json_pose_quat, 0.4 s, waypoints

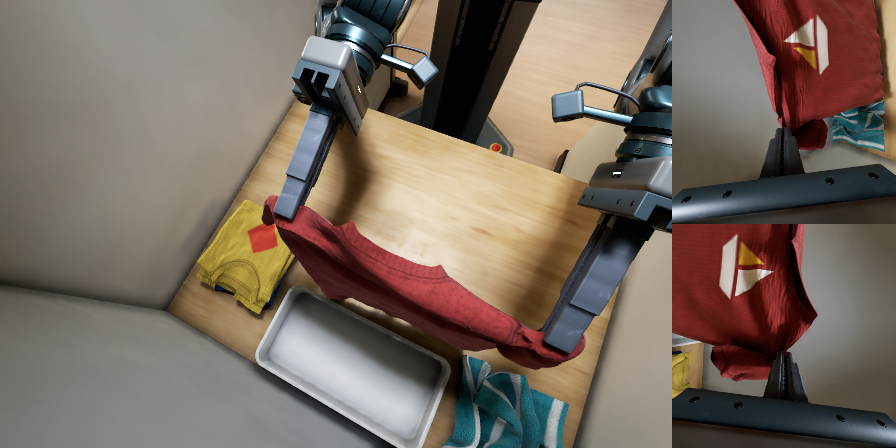R 679 -163 448, 96 -11 -24, 24 -4 97, 2. L 725 133 436, 87 -14 -47, -47 7 -88, 2. Camera 789 -23 812, -27 -21 -94, -31 94 -12
{"right": {"position": [0.679, -0.163, 0.448], "rotation": [0.457, 0.591, 0.521, 0.412], "gripper": 0.002}, "left": {"position": [0.725, 0.133, 0.436], "rotation": [0.333, -0.558, 0.652, -0.390], "gripper": 0.002}}

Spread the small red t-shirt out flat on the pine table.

{"right": {"position": [0.680, -0.163, 0.444], "rotation": [0.459, 0.590, 0.520, 0.413], "gripper": 0.001}, "left": {"position": [0.726, 0.134, 0.432], "rotation": [0.334, -0.558, 0.652, -0.390], "gripper": 0.000}}
